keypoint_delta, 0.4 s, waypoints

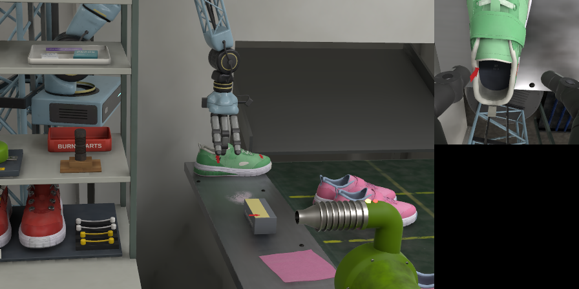R 38 693 2254, -1 100 0, 20 0 -98, 88, tips 0 -57 176, 30 125 157, 0 54 178, -30 124 158. Base. Camera 802, 1 30 96, 100 -4 0

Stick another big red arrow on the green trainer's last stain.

R499533501496490523498509516i500500500m500500500r500500500
